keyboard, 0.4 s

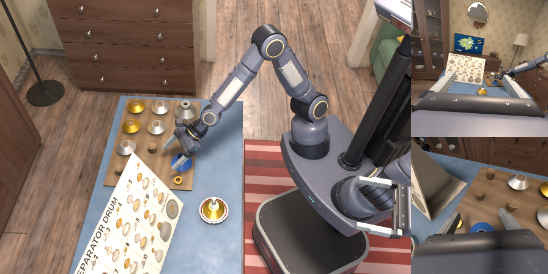R -134 1137 814, -67 68 -29, -40 0 92, 91. L 369 801 437, -96 7 27, 26 -8 96, 110. Base. Camera 1213, 0 78 62, 100 0 0

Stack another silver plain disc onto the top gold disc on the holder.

R> a81 f1 w43 e8
